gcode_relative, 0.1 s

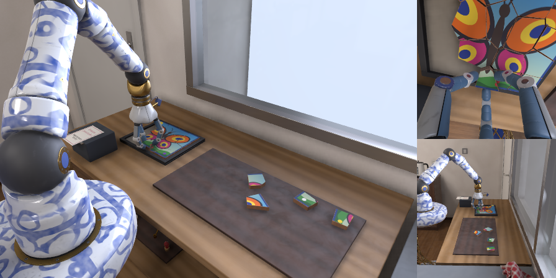R 471 260 33, 1 0 -100, -23 -97 0, 32, tips 0 -25 146, 21 12 146, -21 11 146. Base. Camera -54 -512 576, 64 58 -51, 67 -74 -2

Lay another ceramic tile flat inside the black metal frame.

G91 G1 X-0.4 Y0.2 Z-0.1 A0.0 B0.0 C0.0 S17.2
